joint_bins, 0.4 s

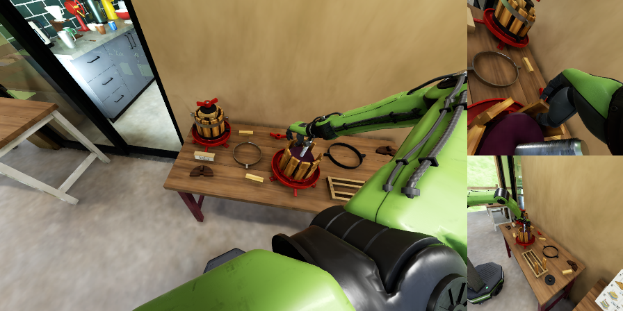R joints -49 110 96 -10 100, 480 -496 190, 9 -16 -98, 99 10 7, 27, tips 15 26 124, 23 68 126, 6 67 125, -10 40 64. Torso joints 779. Base. Head -23 53. Camera 119 -29 747, 56 -24 -80, -39 -92 0

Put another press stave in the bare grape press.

130 127 130 136 130 72 128 128 128 128 128 128 128 128 128 128 128 128 128 128 128 128 128 128
